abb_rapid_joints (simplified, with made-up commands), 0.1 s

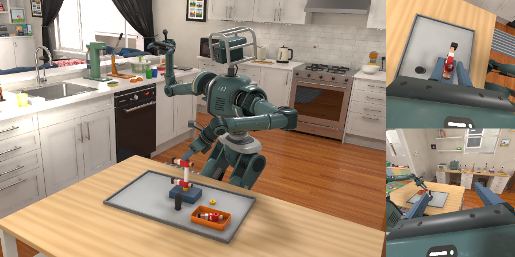R joints 38 66 44 112 -60 88 -12, 298 -359 557, 67 73 -7, 73 -65 21, 110. L joints 117 82 -119 99 -58 57 -48, 481 359 201, 37 -53 -76, -81 -58 1, 30. Torso joints 397. Base. Camera 1136 1557 792, -47 -82 -32, -87 48 4
T_ROB_R: MoveAbsJ [38.0,66.1,44.0,112.2,-59.7,87.7,-12.0], v10, fine, tool0;
T_ROB_R: g_MoveTo 110.0;
T_ROB_L: MoveAbsJ [117.1,81.6,-119.0,98.7,-57.5,57.4,-47.6], v10, fine, tool0;
T_ROB_L: g_MoveTo 30.4;
Set_torso [397.1];
Set_base [0.0,0.0,0.0];

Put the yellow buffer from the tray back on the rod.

T_ROB_R: MoveAbsJ [38.0,66.2,43.9,112.2,-59.7,87.6,-11.9], v10, fine, tool0;
T_ROB_L: MoveAbsJ [119.4,83.0,-116.8,99.2,-58.7,61.2,-44.7], v200, fine, tool0;
Set_base [-0.2,0.0,0.0];
